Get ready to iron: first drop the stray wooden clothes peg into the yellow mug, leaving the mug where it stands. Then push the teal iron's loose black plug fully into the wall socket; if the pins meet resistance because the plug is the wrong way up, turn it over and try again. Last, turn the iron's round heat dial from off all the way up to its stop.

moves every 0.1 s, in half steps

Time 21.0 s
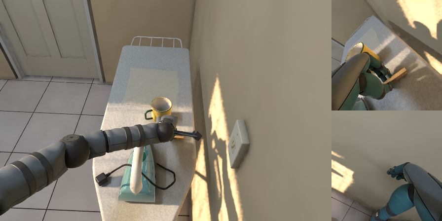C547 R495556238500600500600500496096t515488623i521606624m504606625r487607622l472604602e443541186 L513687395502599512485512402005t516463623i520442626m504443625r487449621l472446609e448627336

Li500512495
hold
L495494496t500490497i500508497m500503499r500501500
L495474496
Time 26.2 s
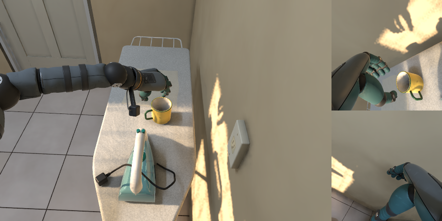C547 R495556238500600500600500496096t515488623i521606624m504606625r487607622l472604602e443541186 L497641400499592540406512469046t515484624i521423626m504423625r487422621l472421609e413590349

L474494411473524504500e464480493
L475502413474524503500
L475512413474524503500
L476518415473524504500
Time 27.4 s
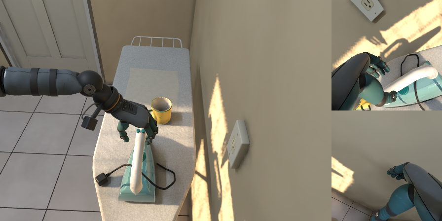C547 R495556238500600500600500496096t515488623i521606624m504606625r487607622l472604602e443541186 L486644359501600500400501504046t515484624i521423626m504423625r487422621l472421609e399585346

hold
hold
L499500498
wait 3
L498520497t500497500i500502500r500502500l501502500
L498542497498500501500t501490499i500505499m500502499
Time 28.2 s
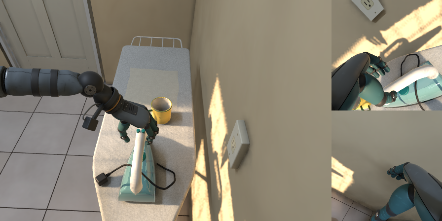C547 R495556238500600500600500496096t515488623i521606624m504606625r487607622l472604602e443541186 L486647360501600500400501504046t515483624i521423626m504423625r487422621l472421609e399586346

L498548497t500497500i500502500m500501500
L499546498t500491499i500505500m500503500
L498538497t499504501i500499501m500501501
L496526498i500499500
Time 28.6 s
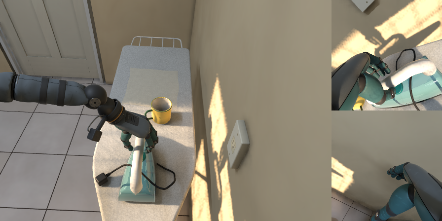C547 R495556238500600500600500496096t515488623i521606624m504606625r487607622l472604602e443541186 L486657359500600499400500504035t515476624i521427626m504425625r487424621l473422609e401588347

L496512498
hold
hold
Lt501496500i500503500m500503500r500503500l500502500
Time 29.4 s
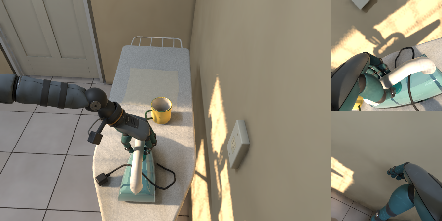C547 R495556238500600500600500496096t515488623i521606624m504606625r487607622l472604602e443541186 L486659359500600500400500504028t515475625i521431625m504431626r488430621l473427609e402588347

Lt500495500i500505500m500506500r500505500l500504500
Lt500499499i500501499m500502499r500505500l500506500
Lt501484495i500508497m500505497r500506500l500507500
Lt503469488i499515495m500508496r500503499
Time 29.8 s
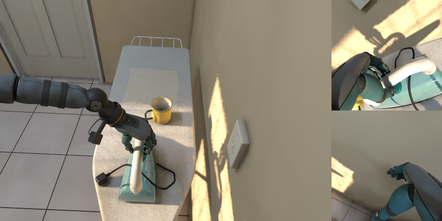C547 R496556238500600500600500496096t515488623i521606624m504606625r487607622l472604602e443541186 L487659359500600500400500504025t515473624i521433625m504433625r487433622l473435609e402588347

Lt505460482i499521493m500512495r501506498
Lr501507498
Lr501506498
Lt504463483
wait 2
L498490497
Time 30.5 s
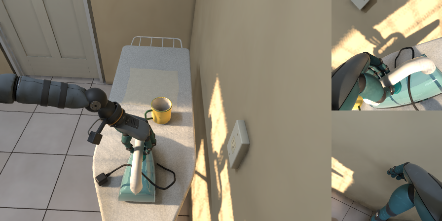C547 R495556238500600500600500496096t515488623i521606624m504606625r487607622l472604602e443541186 L486659359500600500400500504023t515471624i521433625m504433625r488433622l473436609e402588347

L499486498500498500500
L503484498500492500500
L511482496502486499500
L520484495502480499500
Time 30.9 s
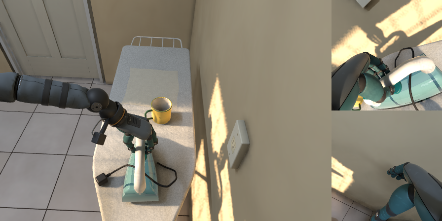C547 R496556239500600500600500496096t515488623i521606624m504606625r487607622l472604602e443541186 L488658359499600499400499499023t516471624i521433625m504433625r488433621l473436609e402587347

L526486494502476499500
L531482493502472499500
L532482495502470499500
L530486496501470497500
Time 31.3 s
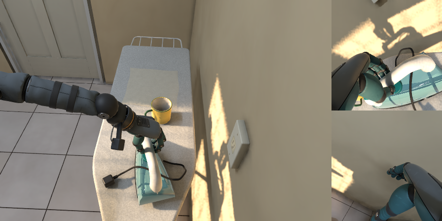C547 R496556238500600500600500496096t515488623i521606624m504606625r487607622l472604602e443541186 L495657359499600500403499476023t516471624i521433625m504433625r488434621l473436609e408586348

L525490495499474498500
L518490494500482500500
L510494497502488499500
L502498496
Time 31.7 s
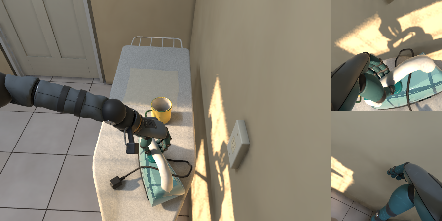C547 R496556238500600500600500496096t515488623i521606624m504606625r487607622l472604602e443541186 L499657358499600500407499464023t516471624i521433625m504433625r488434621l473436609e412589349

L498500497
L496498498
hold
hold
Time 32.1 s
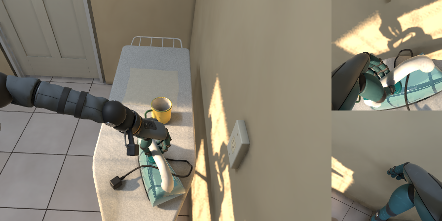C547 R495556238500600500600500496096t515488623i521606624m504606625r487607622l472604602e443541186 L499658359500600500407500464023t516471624i521433625m504433625r488434621l473436609e412589349

L498496497500502500500
L498506497500504500500t501471489i500516495m501509497r500503499
L496504498500504500500t500490497i500506499m500503499r500501500
Lt499500500i500499500m500499500r500499500l500499500
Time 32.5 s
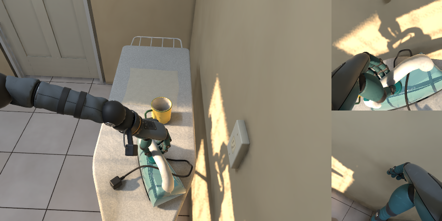C547 R495556238500600500600500496096t515488623i521606624m504606625r487607622l472604602e443541186 L499659358500600500406500466024t518472624i521432625m504433625r488435621l473436609e412590349

Lt499501500i500499500m500498500r500498500l500498500
L496504498t499501500i500498500m500497500r500497500l500497500
Lt499501500i500498500m500497500r500496500l500497500
Lt499506500i500495500m500495500r500494500l500493500
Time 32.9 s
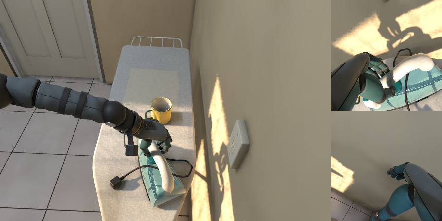C547 R495556238500600500600500496096t515488623i521606624m504606625r487607622l472604602e443541186 L499659359500600500406500466030t517475624i521430625m504430625r488431621l473433609e412590349

Lt499512500i500490500m500491500r500490501l500487500
Lt499509500i500493500m500493500r500493501l500488500
Lt499505500i500497500m500496500
Lr500499500
hold
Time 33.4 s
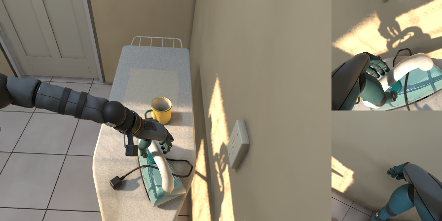C547 R495556238500600500600500496096t515488623i521606624m504606625r487607622l472604602e443541186 L499659358500600500406500466047t515484624i521422626m504422625r488423622l472420609e412590349

L498494497
L498474497500498500500t500499500
L496450498
L487442494503506498500
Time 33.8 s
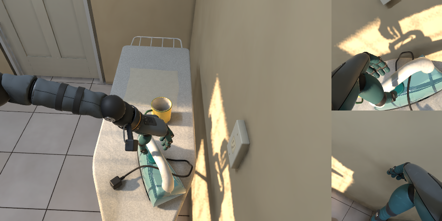C547 R495556238500600500600500496096t515488623i521606624m504606625r487607622l472604602e443541186 L499652358500600500406500466046t515484624i521423626m504422625r488423622l472420609e411589348

L480446489505516497500
L473460486508524498500
L469474483511532496500
L468484481511534496500
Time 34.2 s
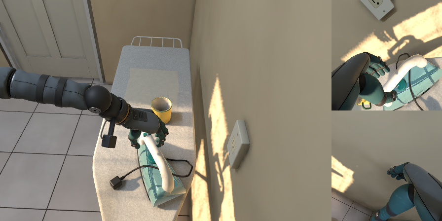C547 R495556238500600500600500496096t515488623i521606624m504606625r487607622l472604602e443541186 L493645356504600507401505486046t515484624i521423626m504422625r488423622l472420609e404583346

L470486480510534497500
L473492478510534497500
L475496477510536497500
L478500478507536496500
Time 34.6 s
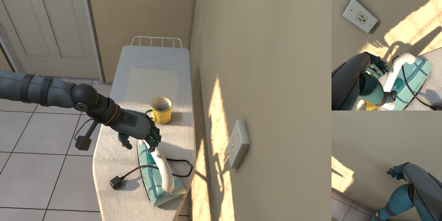C547 R495556238500600500600500496096t515488623i521606624m504606625r487607622l472604602e443541186 L488643351509599513401507514046t515484624i521423626m504422625r488423622l472420609e397581344

L480504477507536496500
L478508478507536496500
L475516480508536498500
L469528483508536498500
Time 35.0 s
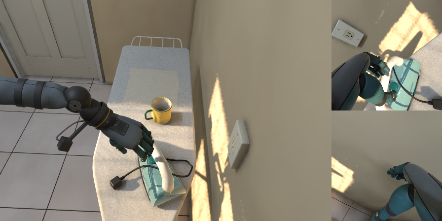C547 R495556238500600500600500496096t515488623i521606624m504606625r487607622l472604602e443541186 L484646348515598515408509537046t515484624i521423626m504422625r488423622l472420609e392586343

L464540486507536500500
L460552491506536503500
L455564494507536505500
L452572498507536505500
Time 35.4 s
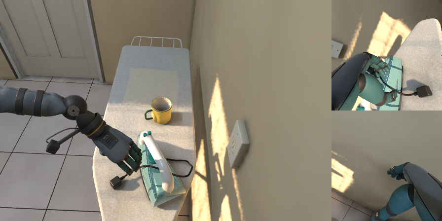C547 R495556238500600500600500496096t515488623i521606624m504606625r487607622l472604602e443541186 L475659346518597515423504564046t515484624i521423626m504422625r488423622l472420609e389592343

L452570498506534503500
L460556498506528503500
L471538498504520502500
L485520497501510502500
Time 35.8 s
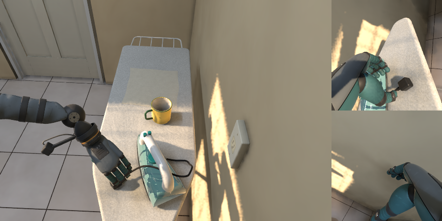C547 R495556238500600500600500496096t515488623i521606624m504606625r487607622l472604602e443541186 L467671346519597514437501577046t515484624i521423626m504422625r488423622l472420609e388596343

hold
hold
hold
L497522499t500497500i500502500m500501500r500503500l500503500
L497546499503498501500t500488498i500507499m500504499
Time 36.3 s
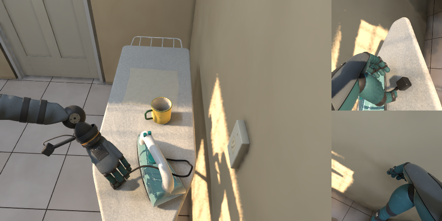C547 R495556238500600500600500496096t515488623i521606624m504606625r487607622l472604602e443541186 L467672346519597515437500578046t515483624i521423626m504422625r488423622l472420609e389597344

L497554499502496499500t500497500i500502500m500501500
L496550498502496499500t500488498i500507499m500504499
L496540498500496500500t500505501i500499500m500501500
L497528499
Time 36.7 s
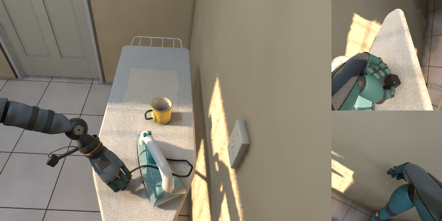C547 R495556238500600500600500496096t515488623i521606624m504606625r487607622l472604602e443541186 L467684346518597516435500576031t515474623i521429625m504426625r488425622l472423609e392600345

L496514498
hold
L497498499502500499500
Lt500497500i500502500m500502500r500503500l500502500
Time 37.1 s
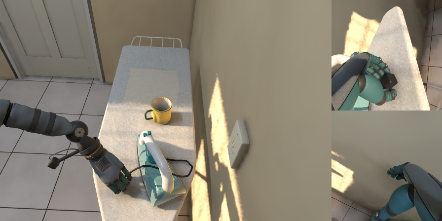C547 R495556238500600500600500496096t515488623i521606624m504606625r487607622l472604602e443541186 L467686346518597516434500576039t515481625i521426625m504426625r488425622l472423609e393601346

Lt500494500i500504500m500504500r500505500l500504500
Lm500504500r500505500l500504500
Lt500495500i500504500m500504500r500505500l500504500
L498498497t500496500i500504500m500504500r500505500l500505500
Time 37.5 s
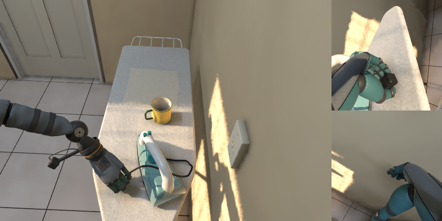C547 R495556238500600500600500496096t515488623i521606624m504606625r487607622l472604602e443541186 L467686346518597516435500576030t515475625i521430625m504430625r488431622l472427609e392601346

Lt500496500i500504500m500504500r500505500l500505500
Lt499495500i500504500m500504500r500505500l500505500
Lt500495499i500502500m500501500r500503500l500504500
Lt501482495i500508498m500503499
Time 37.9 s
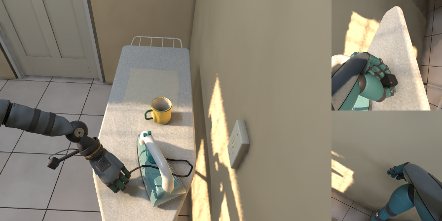C547 R495556238500600500600500496096t515488623i521606624m504606625r487607622l472604602e443541186 L467686346518597516435500576025t515473625i521433626m504433625r488437622l472433609e392601346

Lt503471488i499514495m500507497
Lt503469487i499516494m500509496
Lt503469487i499519494m501511496r500502500l500502500
Lt502472489m501512496r500503499
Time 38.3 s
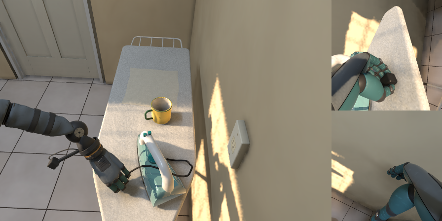C547 R495556238500600500600500496096t515488623i521606624m504606625r487607622l472604602e443541186 L467686346518597516434500576022t516469624i520432625m504432625r488437622l472435609e392601346

hold
hold
hold
Le499508498
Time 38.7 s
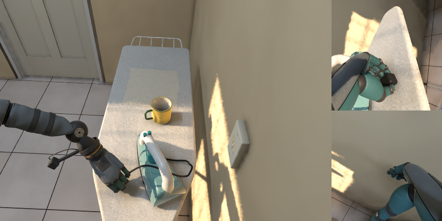C547 R495556238500600500600500496096t515488623i521606624m504606625r487607622l472604602e443541186 L467686346518597516435500576022t516469624i520432625m504432625r488438621l472436609e392601346

L499498498e494516497
Le496518498
L498486497
L498460497
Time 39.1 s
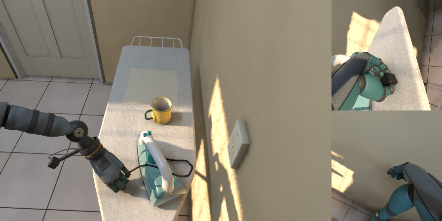C547 R495556238500600500600500496096t515488623i521606624m504606625r487607622l472604602e443541186 L467685346518597516435500576022t516469624i520432625m504432625r488438621l472436609e391603345

L504434491500494500500
L515412482499486498500
L523402472497482499500
L529402467497476499500
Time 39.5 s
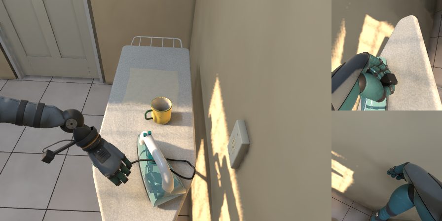C547 R495556238500600500600500496096t515488623i521606624m504606625r487607622l472604602e443541186 L470667343517597517428500570022t516469624i520432625m504432625r488438621l472436609e386596343

L533404465498474497500
L533404465498474497500
L533402462496474498500t501471488r500500501
L533402462496472498500
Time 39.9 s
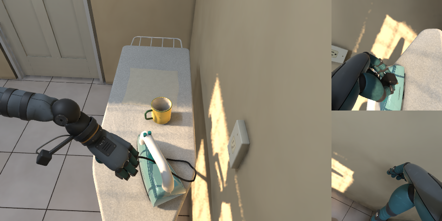C547 R495556238500600500600500496096t515488623i521606624m504606625r487607622l472604602e443541186 L477646335514597519416502554022t516469624i521432625m504432626r487438622l472436609e387587341

L535404465498472497500
L542404469498472497500
L555416479498472492500
L571438498504470486500e568510525
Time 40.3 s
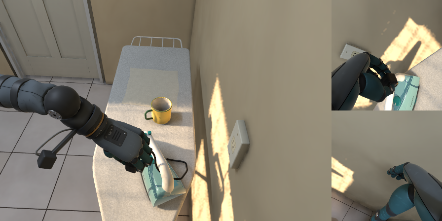C547 R495556238500600500600500496096t515488623i521606624m504606625r487607622l472604602e443541187 L487626329513597520406505534022t516469624i521432625m504432626r487437623l472436609e395583344

L584458513507468484500t501472489r500502499
L593470524508468482500
L594478526508468482500
L590480524509468481500
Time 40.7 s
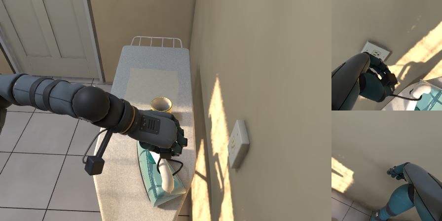C547 R495556238500600500600500496096t515488623i521606624m504606625r487607622l472604602e443541187 L508619335517594528402515511022t516469624i520432625m504432626r487438622l472436609e416593349

L570486517504470479500
L542492508494472478500
L523492503489474477500
L514496501488476475500
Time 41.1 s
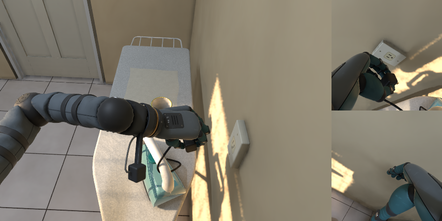C547 R495556238500600500600500496096t515488623i521606624m504606625r487607622l472604602e443541186 L520618338525593529405529487022t516469624i520432625m504432626r487439622l472436609e428604349

L514498501488476475500
L514500501487476478500
L516502500485476479500
L515502498485474479500
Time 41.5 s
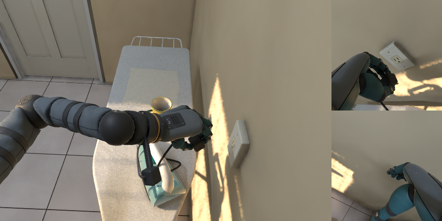C547 R495556238500600500600500496096t515488623i521606624m504606625r487607622l472604602e443541186 L524618338536590524416543466022t516469624i520432625m504433626r487439622l472436609e429606348

L512500497485474479500
L511500498484476477500
L511502498486476476500t499472489m500512495r501500500
L508502498487474478500
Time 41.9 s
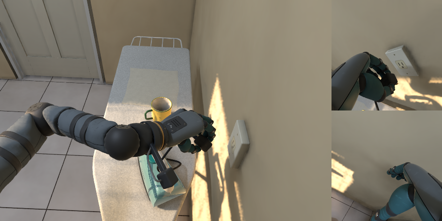C547 R495556238500600500600500496096t515488623i521606624m504606625r487607622l472604602e443541186 L528618338547586521434550445022t516469624i520432626m504433626r487439622l472436609e433611347

L508502498485474479500e523526489
L506502499482476478500e521522488
L504502500481480476500
L501504502479488475500
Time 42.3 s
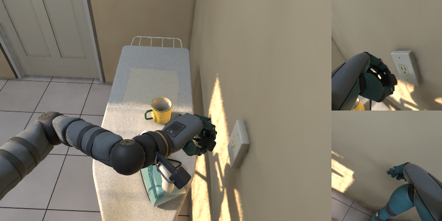C547 R495556238500600500600500496096t515488623i521606624m504606625r487607622l472604602e443541186 L530619338556580520452551429022t515470624i520432626m503433626r488439622l472436609e437617345

L499504503476492475500
L498504504477494472500
L498506504477494472500e481494507
L498506504475492473500
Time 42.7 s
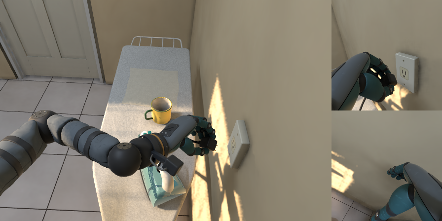C547 R495556238500600500600500496096t515488623i521606624m504606625r487607622l472604602e443541186 L531620339570570510467546417022t514470624i520433625m503433625r488438622l472436609e432616346

L497506502473492474500
L494506501475494473500
L492506502475494473500
L493506504475492473500
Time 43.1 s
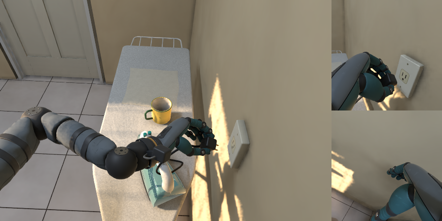C547 R495556238500600500600500496096t515488623i521606624m504606625r487607622l472604602e443541187 L531621340584554501481532407022t514470624i520433625m503433625r488438622l472436609e428615348

L495506503475492473500
L497506502475492473500
L496506500475492473500
L496506500475492473500e495546487
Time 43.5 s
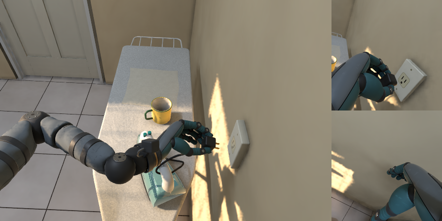C547 R495556238500600500600500496096t515488623i521606624m504606625r487607622l472604602e443541187 L531622341594535498492516402022t514470624i520433625m503433625r488438622l472436609e426619347

L501506502480494477500t502472489m501512495e500558479
L514504504487496486500
L516502500493498492500
L508500498
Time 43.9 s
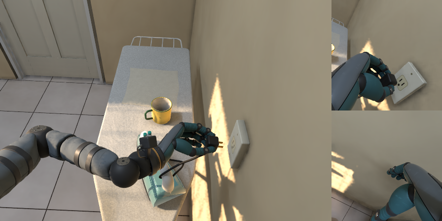C547 R495556238500600500600500496096t515488623i521606624m504606625r487607622l472604602e443541186 L534623341597524497496505400022t514470624i520433625m504433625r488439622l472436609e427628343

hold
L496496498502500499500
hold
hold
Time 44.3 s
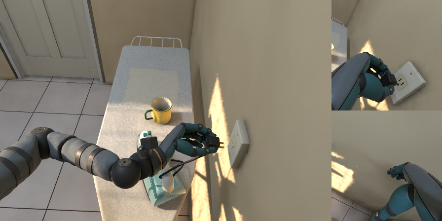C547 R495556238500600500600500496096t515488623i521606624m504606625r487607622l472604602e443541186 L534623341597523497496505400022t514470624i520433625m504433625r488439622l472436609e427629343

L513498499497498495500
L530500499492496491500
L533500497493496492500
L526498497
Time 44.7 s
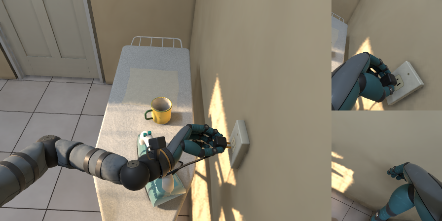C547 R495556238500600500600500496096t515488623i521606624m504606625r487607622l472604602e443541186 L539623341598520499499501400022t514470624i520433625m504433624r488439622l472436609e433634339

L519496496t503472489
L514496496
L515496498
L515496498
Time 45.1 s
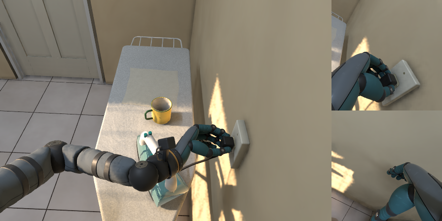C547 R495556238500600500600500496096t515488623i521606624m504606625r487607622l472604602e443541186 L543623341598519499499501400022t515470624i520433625m504433624r488439622l472436609e437635337

L519498496
L523498496
L523498496t505469487i500517494m501509498
L523500496502502499500
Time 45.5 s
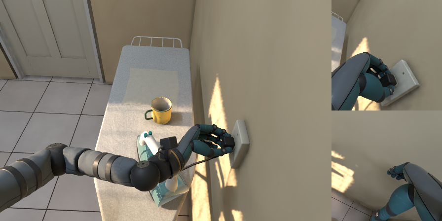C547 R494556238500600500600500496096t515488623i521606624m504606625r487607622l472604602e443541187 L543622341598520499499500400022t513470624i520434625m503433624r488439622l472436609e438636336

hold
hold
L503498498e495492507
L490498499e481486516
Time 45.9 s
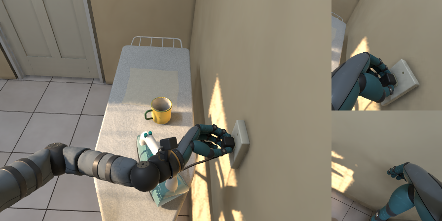C547 R495556238500600500600500496096t515488623i521606624m504606625r487607622l472604602e444541187 L543622341598520499499501400022t514469624i520432625m504432625r488439622l472436609e438635336

L488498500
hold
hold
L490496499
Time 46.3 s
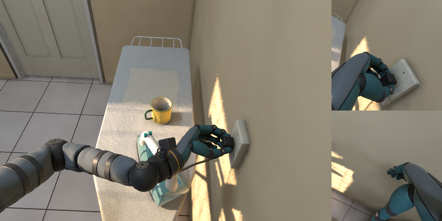C547 R496556238500600500600500496096t515488623i521606624m504606625r487607622l472604602e443541186 L543623341598519499498501400022t515469624i520432625m504432625r488439622l472436609e436634338

hold
hold
L495496499
Lt503470487m500511496
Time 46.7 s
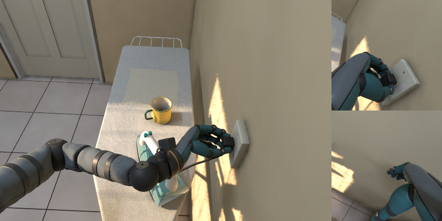C547 R495556238500600500600500496096t515488623i521606624m504606625r487607622l472604602e443540186 L543623341598519499498501400022t515469624i520432625m504432625r488439622l472436609e436634338

hold
R498500497 L495496496
Lt502474490i500516496m500509497
Lt501489497i500507499m500504499
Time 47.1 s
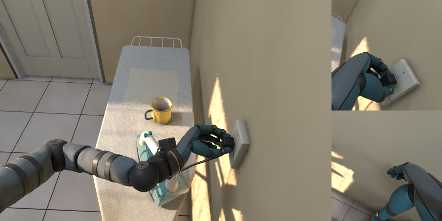C547 R495556239500600500600500496096t515488623i521606624m504606625r487607622l472604602e443541186 L543623341598519499499501400022t514469624i520432625m504432625r488439622l472436609e436634338

L495498499t500501500i500500499m501500500
Lt500501500i500499500m500499500r500499500l500499500
Lt500501500i500498500m500498500r500498500l500497500
Lt500502500i500498500m500498500r500497500l500496500
